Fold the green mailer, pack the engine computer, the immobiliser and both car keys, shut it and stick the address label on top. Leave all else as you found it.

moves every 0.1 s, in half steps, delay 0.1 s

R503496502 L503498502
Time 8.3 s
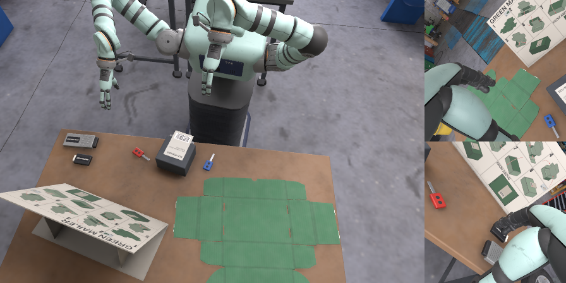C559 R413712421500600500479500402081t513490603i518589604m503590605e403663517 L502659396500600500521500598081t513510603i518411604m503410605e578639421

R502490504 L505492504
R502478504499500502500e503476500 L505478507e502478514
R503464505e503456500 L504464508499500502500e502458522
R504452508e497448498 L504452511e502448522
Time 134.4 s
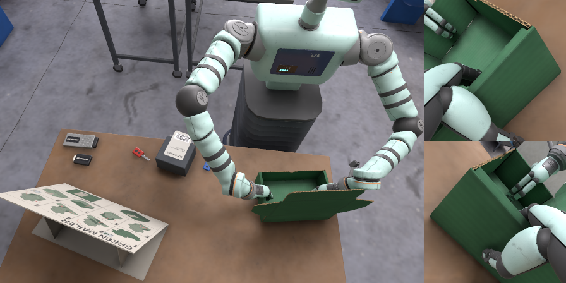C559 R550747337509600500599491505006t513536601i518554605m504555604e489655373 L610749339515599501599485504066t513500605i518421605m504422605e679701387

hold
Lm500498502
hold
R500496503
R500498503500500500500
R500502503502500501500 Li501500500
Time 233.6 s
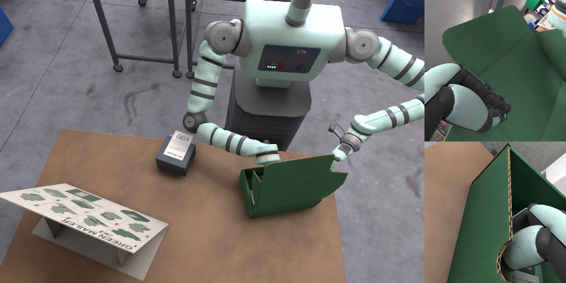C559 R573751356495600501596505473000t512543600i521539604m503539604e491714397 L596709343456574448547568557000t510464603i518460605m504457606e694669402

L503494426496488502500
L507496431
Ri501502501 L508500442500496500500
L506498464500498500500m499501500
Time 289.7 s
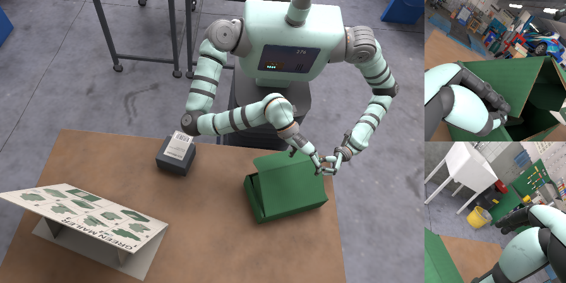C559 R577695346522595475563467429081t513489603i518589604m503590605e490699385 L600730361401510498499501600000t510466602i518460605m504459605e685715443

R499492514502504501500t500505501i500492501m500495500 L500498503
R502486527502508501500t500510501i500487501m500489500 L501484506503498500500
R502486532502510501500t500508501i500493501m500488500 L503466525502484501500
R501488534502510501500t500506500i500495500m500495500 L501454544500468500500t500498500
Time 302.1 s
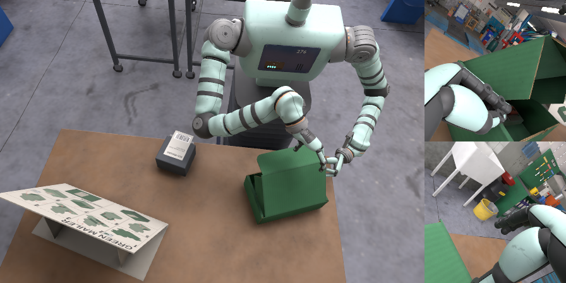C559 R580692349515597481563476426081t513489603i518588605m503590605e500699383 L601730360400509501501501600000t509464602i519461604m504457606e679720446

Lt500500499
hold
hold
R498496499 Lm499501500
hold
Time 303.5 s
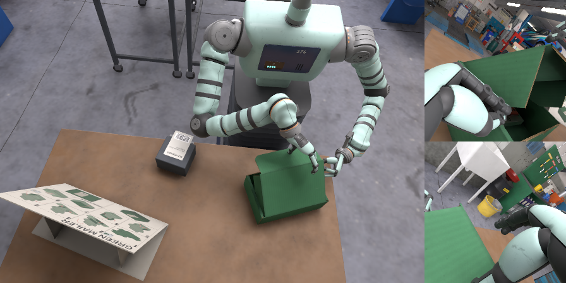C559 R579705353514598483564479426081t513489603i518588605m503590605e498708389 L601730360400509500500501600000t509465602i518463604m504458606e679720446

R501544496511500509500
R502540491509500507500
R503536487506500505500t499502501
R503526484505500504500t499503501
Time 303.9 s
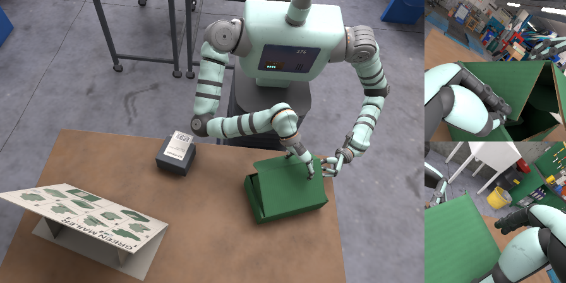C559 R579715352508599491565488425081t514487603i518588605m503590605e498710391 L601730360400509500500501600000t509465602i518463604m504458606e679720446

R503518484503500502500
R503512487502500501500t498505502
R502508488t498506502
R501504493t497506502
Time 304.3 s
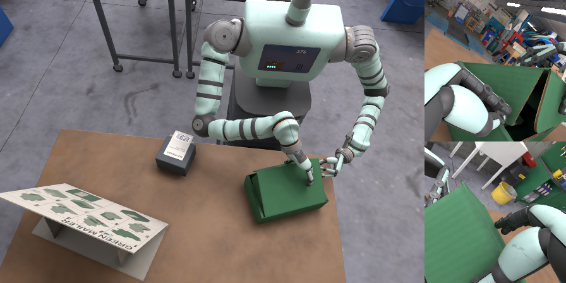C559 R580720350505600494565492424081t514486602i518588605m503590605e499710391 L601730360400509500500501600000t509465602i518463604m504458606e679720446

Rt497507502 Lt501499500
Rt497507502
Rt497507502
hold
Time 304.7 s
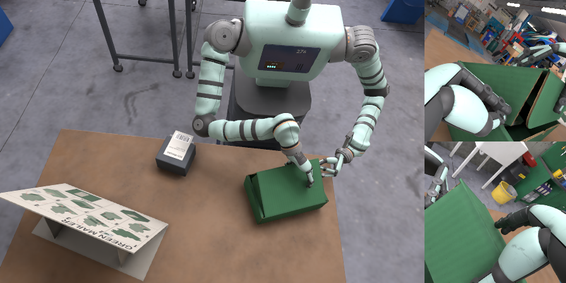C559 R580721349505600494565492424081t513488603i518588605m503590605e499710391 L601730360400509500500501600000t509465602i518463604m504457606e679720446

hold
Rt498506502
R497502500497500498500 Lm500502499
R496508505492500494500
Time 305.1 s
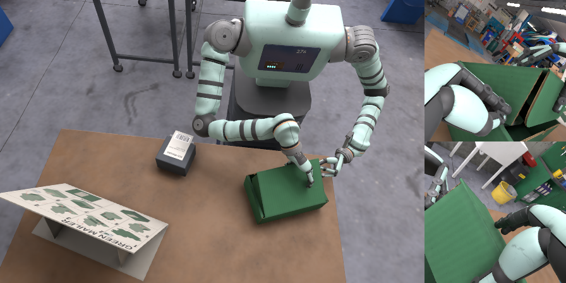C559 R580721349505600494565492424081t513489603i518588605m503590605e499710391 L601730360400509500500501600000t509465602i519463604m504457606e679720446

R495512509489500491500
R495514509488500490500
R494514511489500488500
R494514511489500488500
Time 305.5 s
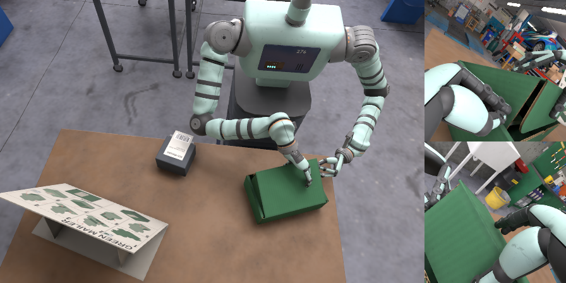C559 R580723350511599486564483425081t512490603i518588605m503590605e497714395 L601730360400509500500500600000t509465602i519462604m504457606e679720446

R495510509491498493500
R498504503495498496500
Rt499503501
R498498499498500499500
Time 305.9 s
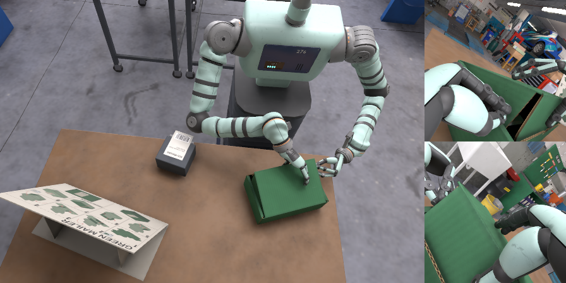C559 R579725352516597481563475427081t512491604i518588605m503590605e493718400 L601730360400509500500500600000t509465602i519462604m504457606e679720446

Rt500503501
hold
R497500500502498501500
R495502503508490506500t499502501
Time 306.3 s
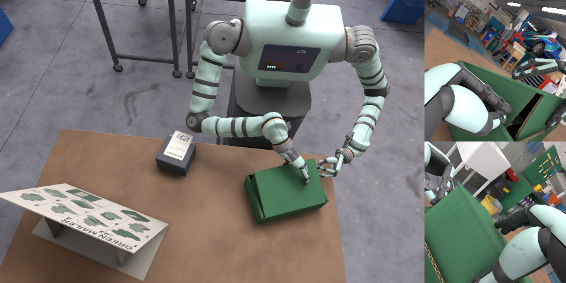C559 R579725352516597480563474427081t512490604i518588605m503590605e493718400 L601730360400509500500500600000t509465602i519462604m504457606e679720446

R494500508516486512500t499502500
R496494512522492520500
R497492513526496526500t500499500
R499496514526498526500t501498500
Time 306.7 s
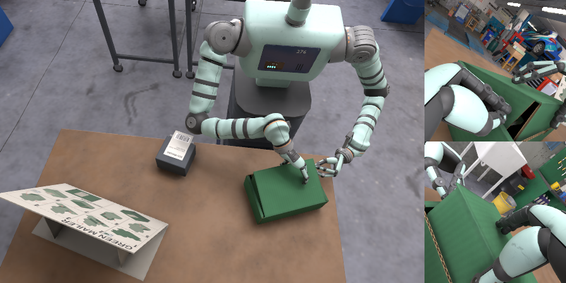C559 R578726353508599491569488429081t512492604i518590604m503590605e494713395 L601730360400509500500500600000t509465602i519462604m504458606e679720446

R497502513522500523500t501497500 L498504503
R497508510517500517500 L498496503i500499500
R498512509511500509500m500498500 L503486505
R498516509505500504500m501497500 L517476508
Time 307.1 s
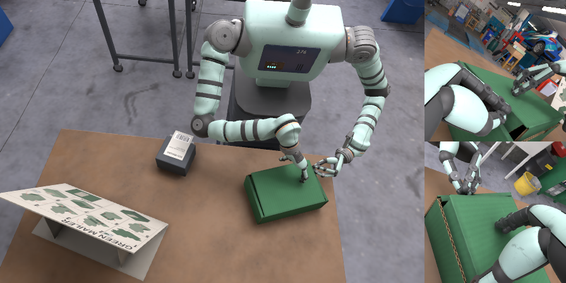C559 R578726356492599508570511429081t513490603i518588605m503592605e498707388 L601730360400510501501500600000t509465602i519462604m504458606e680720446

R498516509 L530470514i500498501
R498510506m501497501 L543466517m500502499
R498506503 L542468515
Rm501497501 L522482507
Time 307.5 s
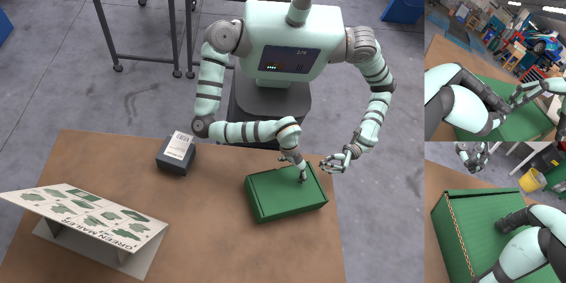C559 R577729357490599509570513429081t513489603i518588605m503591604e499708389 L608725362401510501501500600000t509465602i518462604m504458606e685715450

Rm501496501
hold
Rm501496502
R498504503m501496502
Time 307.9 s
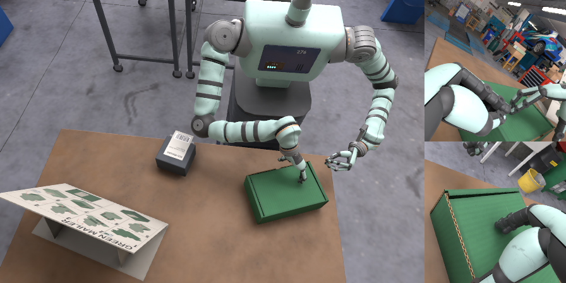C559 R578730357491599509570513429081t513490603i518588605m503590604e498708389 L611723363400510501501500600000t509465602i518461604m503458606e686714451

hold
L499496502
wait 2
R498496503m501495502e498484496 L499488502e499494502
R498478503e490450490 L499472502498500499500e489488507
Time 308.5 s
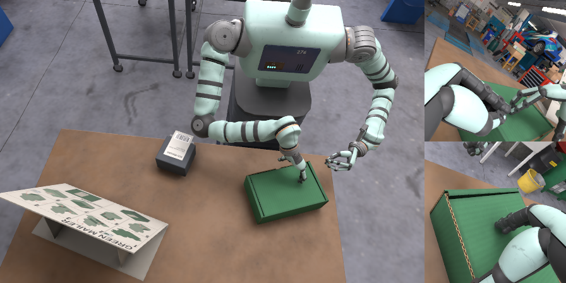C559 R577729357491599508570512429081t513489603i518588605m503591605e498708389 L611722363400510501501500600000t509465602i518461604m503458606e686714451

R498458503502500501500m501497501e486422486 L498456503e483478509
R498446503m500502499e486410486 L496448505e485470509
R499446504m499503499e489414488 L498448503e489466504
R499454502m499503499e491424495 L499454502e490468502
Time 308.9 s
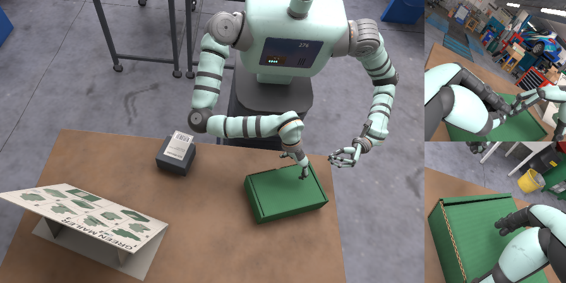C559 R577722358490599509570514429081t513489603i518588605m504587606e496694387 L611714363401510501501500600000t509465602i518461604m503458606e684709453

R498458499e493428497 L499458502e489468504
R497466500e493434499 L499466502t500498500e486472504
R497482500e494450501 L497482500e482482506
Re496474499 Le488494503
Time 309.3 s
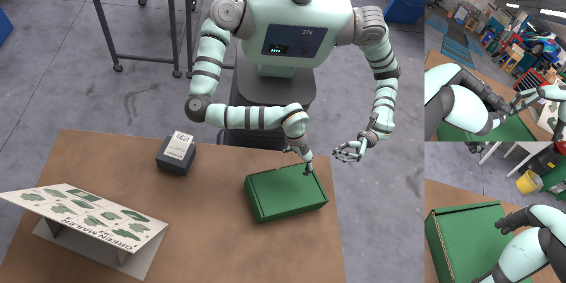C559 R577713357490599509569514429081t513489603i518588605m503589605e494677386 L611705363401510501501500600000t509465602i518461604m503458606e682702454

L499500502i499501500
R499498502
hold
Rt500502501i500499501
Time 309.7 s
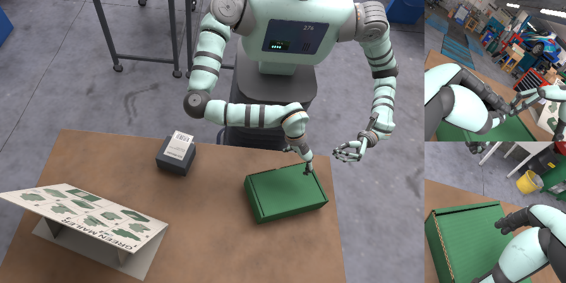C559 R577713358490599510570514430081t513489603i518588605m503589605e493674386 L611705363401510501501500600000t509464602i518461604m503457606e680701454

R461500504490508497500t500511501i500493501m500494500 Lt501499500
R401506508472522493500t500516501i500488501m500489500
R368512515461530492500t500512501i500488500m500488500
R363514521459532490500t500508501i500490500m500488500
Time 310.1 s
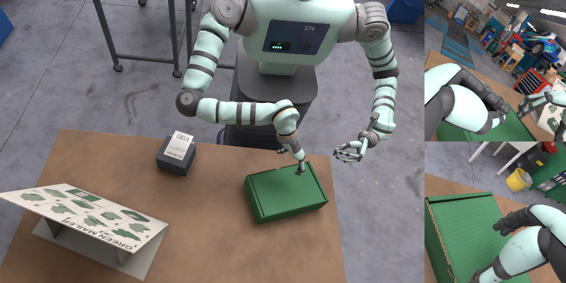C559 R568714357493600501564505423073t512497604i518581606m503584605e483677391 L611705362401510501501500600000t509464602i518461604m503457606e680701454

R368516530459532490500t500503499i500490500m500488500
R376520537459534493500t500501498i500489500m500488500
R383522540459534493500t500505499i500489500m500488500
R391522546458532492500t500509500i500488500m500488500e436508638
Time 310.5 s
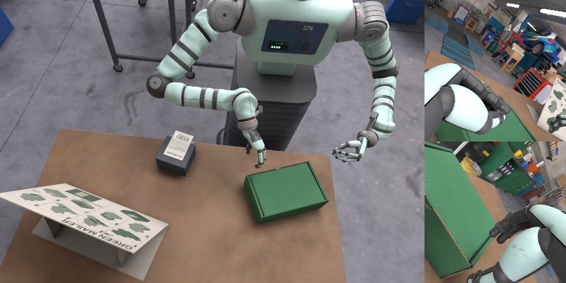C559 R539717362497596471543475413050t513505605i518568606m503569605e459684416 L611705363401510501501500600000t509464602i518461604m503457606e680701454

R395524554458532492500t500510500i500494500m500489500e450502636
R400526561458534492500t500510500i500493500m500494500e468500633
R404528569457534493500t500511500m500496500e483500627
R406530579457532493500t500504499i500494499m500497499e495498622
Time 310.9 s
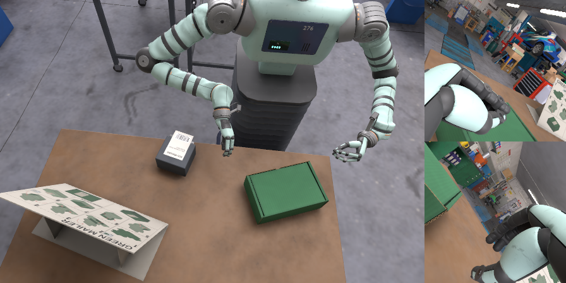C559 R516722372493583445519447417029t513515605i518557606m503556606e447684445 L611705363401510501501500600000t509464602i518461604m503457606e680701454

R410534587458532492500t502518495i499487496m500492498e506500615 Lm500502499
R412534594458534492500t500504500i500501500m500499500e519506607
R419536601459534493500t501511497i500495498m500497499e531512602
R424538608459532493500t499496502i500507502m500504501e545520597
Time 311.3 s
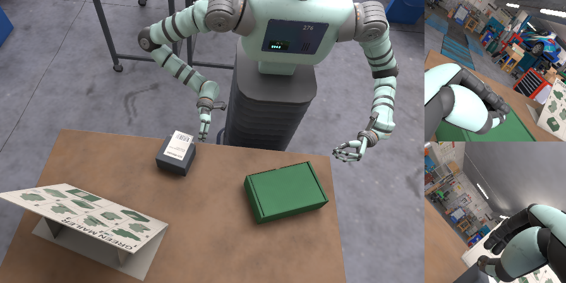C559 R495729390481563425496423436008t514529603i517548604m503551604e448683470 L611705363401510501501500600000t509464602i518461604m503457606e680701454

R447528583468524495500i500504501e541518574
R479512539486512499500m500503501
R495502509
Li501500500
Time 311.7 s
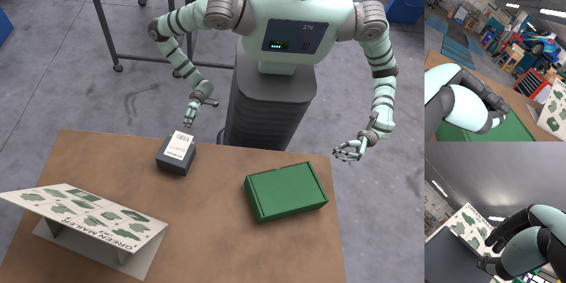C559 R484734406471547417484412455016t513526604i518553605m503554605e454685485 L611705363401510501501501600000t509464602i518461604m503457606e680701454

Rt500499500
hold
Lt501500499
Li499501500
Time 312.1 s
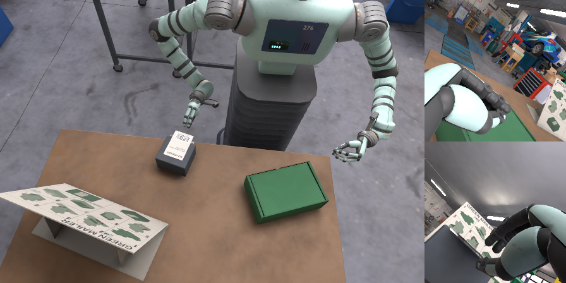C559 R484734406470547417484412455017t513525605i518554605m503555605e455686485 L611705363401510501501500600000t509464602i519461605m503457606e680701454

hold
Lt500499500
hold
hold
R495502478
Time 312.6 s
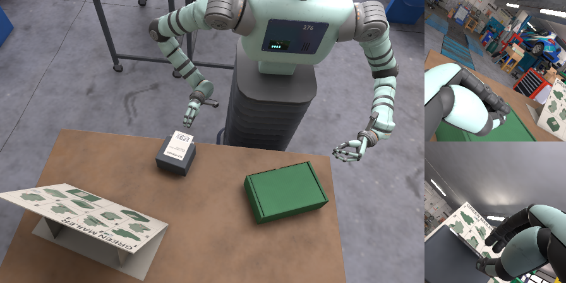C559 R484734406470547417484412455017t512524605i518554605m503555605e455686485 L611705363401510501501500600000t509465602i518462604m503458606e680701454

R488504457
R485502458
R488498467
R492496475 Lm500502499
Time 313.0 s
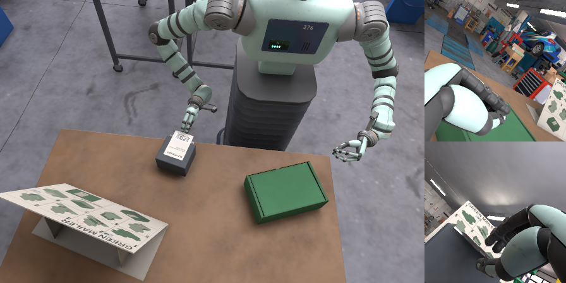C559 R482735399470547417484412456017t512524605i518554605m503555605e454687481 L611705363401510501501500600000t509465602i518462604m503458606e680701454

R494496482
R496498492
hold
hold
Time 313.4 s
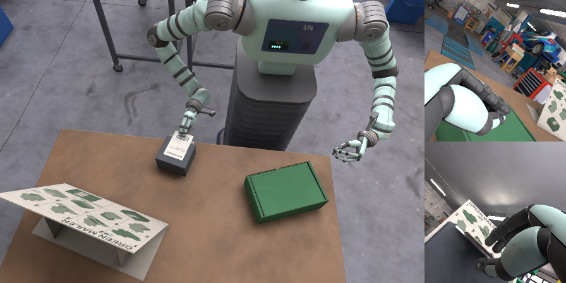C559 R480735395470547417484412455017t512524605i518554605m503555605e454688479 L611705363401510501501500600000t509465602i518462604m503458606e680701454

Rt500503500i500497500m500497500 L503498484483512476500
Rt500505500i500495500m500495500 L504498470465526451500
Rt500505500i500495500m500495500 L505500465458532443500
Rt500505500i500494500m500494500 L505502465458532443500
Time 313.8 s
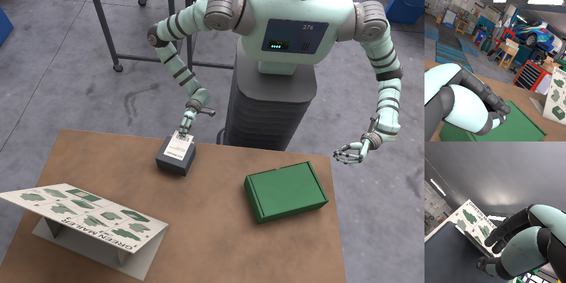C559 R480735396470547417484412456013t513526605i518552605m503552605e454688479 L611705360404528508511512599000t509465602i518462604m503458606e683699447

Rt500505500i500494500m500494500 L501506467458532443500
Rt500505500i500494500m500494500 L498510470457532442500
Rt500505500i500497500 L497510472457532442500
Ri500497499m500498499 L494512472459532442500
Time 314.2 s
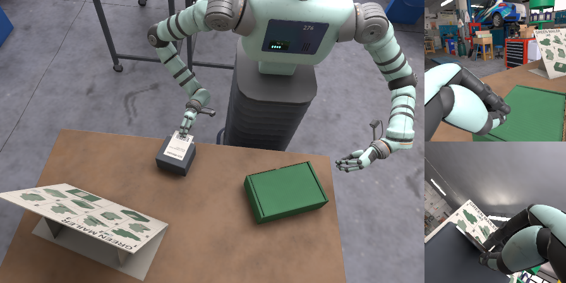C559 R480735395470547417484412455002t513532605i518546606m503546606e454688479 L612709353429569513545531584000t509465602i518462604m503458606e686693431

R500498500t502517493i499488494m501493496 L491516473459532442500
Rt504530483i498478488m501488493 L488520473460530445500
R500492500t506538474i497472483m501484490 L483522471465526454500
R500488500t506535476 L468524467473520466500
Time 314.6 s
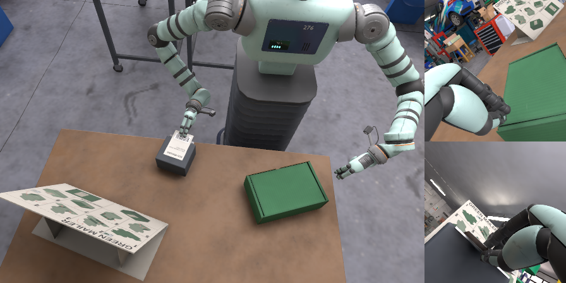C559 R480735395470547417484412456000t513535604i518545605m503546606e454688479 L612714346466594499575527560000t509465602i518462604m503458606e685688419

R500486500t506533477m501484490 L428530455485510480500e434528442
R500482500t506532478m501485491 L396532450e410536436
R500478500 L425518468e437522460
R500474500i497473483 L473502492
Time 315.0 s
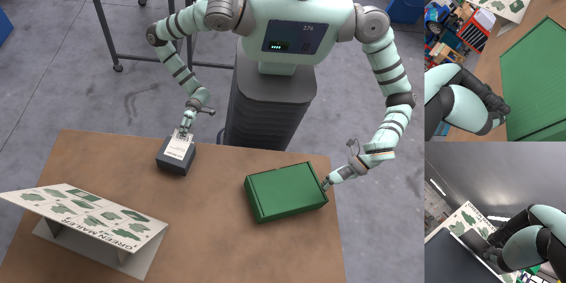C559 R480732395470547417484412455000t513538603i518544605m504545605e452686479 L598722336482598490585521549000t509465602i518462604m503458606e671692406

R502466501e487482494
R500460500
R498458496
R496458492
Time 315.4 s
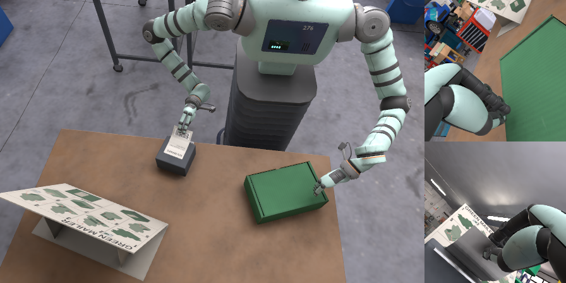C559 R480726394470548417484412455000t513538602i518544605m502544605e450682479 L594722335482598490585521549000t509465602i518462604m503458606e668693405

R498454493t505530480
R500450500
R502450507e484470500
R512454507497500500500e490480497
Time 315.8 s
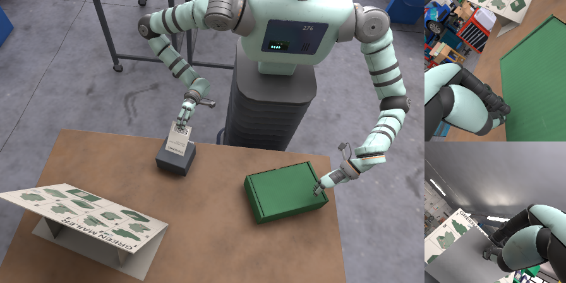C559 R479716393470548417484412455000t513538602i518544605m502544605e446677479 L594722334482598490585521549000t509465602i518462604m503458606e668693405

R543470488496494499500e501514483
R575488468494484501500
R588496458494480501500
R590496454497480500500
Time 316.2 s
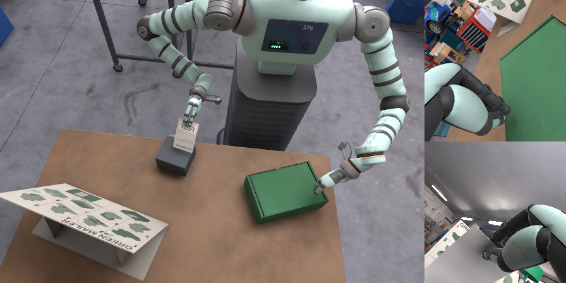C559 R488710390474546415486411456000t513538602i518544605m502544605e447679475 L594722335482598490584521549000t509465602i518462604m503458606e668693405

R593496454497480500500e528556443 Lt501498500
R593496457496480499500e530552437
R592498458496478499500
R592496456496478499500
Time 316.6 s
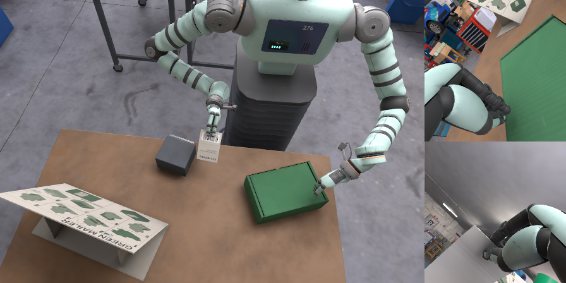C559 R508710380486543411492410457000t513538602i518544605m502544605e453692463 L594722334482598490584521549000t509465602i518462604m503458606e668693405

R592496456496480502500
R592498456496480502500e541536430
R592498456496478499500i497472482m502485491e542528426
R592496456496478499500e545524428
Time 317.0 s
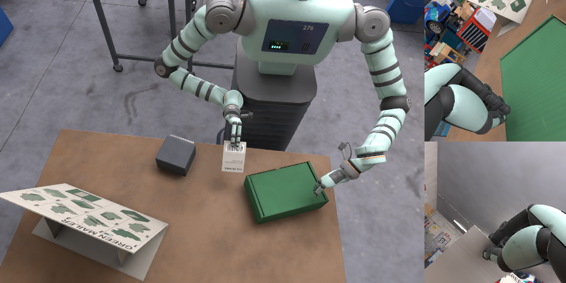C559 R529709369499540408499408460000t513538602i518544605m502544605e462702450 L594722335482598490584521549000t509465602i518462604m503458606e668693405

R592496456497480500500e548518431
R592498456497480500500e551514430
R592496456497478500500
R592496456497478500500
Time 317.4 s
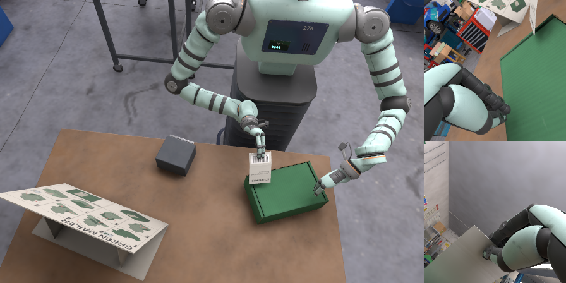C559 R549709359512537408504407463000t513538602i518544605m504545605e473706435 L594722335482598490584521549000t509465602i518462604m503458606e669693405

R590496454497480500500
R584498459497482500500e554494438
R553498476498488499500t505529481m500484490
hold
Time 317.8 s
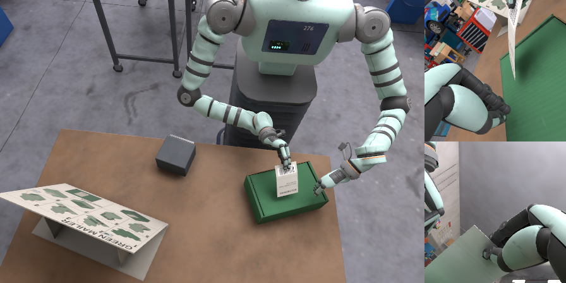C559 R569709349525534409509406467000t513538602i518544605m505545605e486707421 L594722334482598490584521549000t509465602i518462604m503458606e669693405

hold
R498496503500498500500
hold
Lt501499499
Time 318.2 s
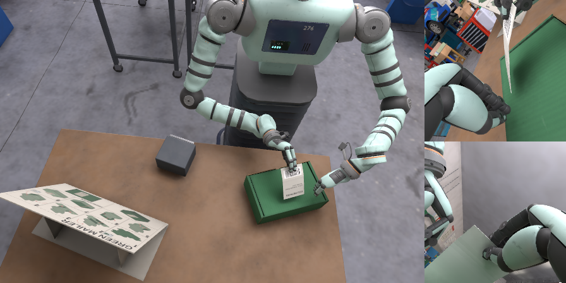C559 R571709348527534410510406467000t513538603i518544605m503545605e487706419 L594722335482598490584521549000t509465602i518462604m503458606e669693405

hold
hold
L500496503
hold
hold
